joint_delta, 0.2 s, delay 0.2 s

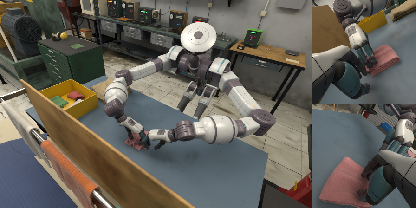R joints 116 26 -73 72 110 -80 -61, 829 -5 34, -1 1 -100, -25 97 1, 39, tips 22 30 152, 29 89 154, 6 91 154. L joints 119 50 -80 94 107 -49 -29, 826 122 65, 8 -19 -98, -42 89 -21, 24, tips 22 -36 153, 30 -80 154, 6 -81 154. Torso joints 266. Base. Camera 1312 462 825, -65 -45 -61, -60 80 5

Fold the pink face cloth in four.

R504500500501502497503519t500488501i500507501m500505501 L500500500500500500500501t499500500i500500500m500500500 B500500500
